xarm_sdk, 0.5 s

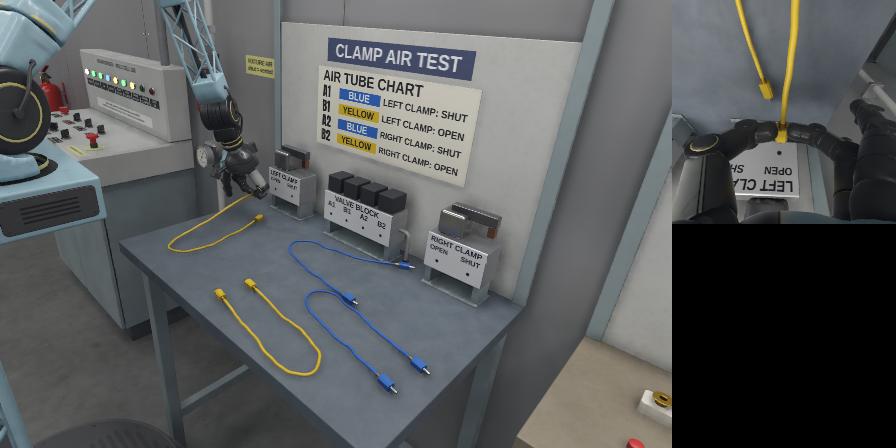R 672 142 77, 37 1 -93, -5 100 -1, 9, tips 0 -19 157, 30 94 176, 0 13 160, -30 93 176. Camera -48 -886 577, 66 62 -43, 70 -71 5
arm.set_servo_cartesian([671.7, 142.1, 76.7, -179.5, 21.6, -177.0])
arm.set_gripper_position(51)
arm.move_thumb(0.0, -19.4, 157.0)
arm.move_index(30.3, 94.4, 175.9)
arm.move_middle(0.0, 13.0, 159.8)
arm.move_ring(-30.3, 93.4, 176.4)

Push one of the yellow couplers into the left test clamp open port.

arm.set_servo_cartesian([692.3, 142.7, 70.5, -179.9, 22.0, -177.6])
arm.set_gripper_position(0)
arm.move_thumb(0.0, -9.4, 152.0)
arm.move_index(30.3, 91.4, 176.9)
arm.move_middle(0.0, -4.0, 150.8)
arm.move_ring(-30.3, 91.7, 177.3)
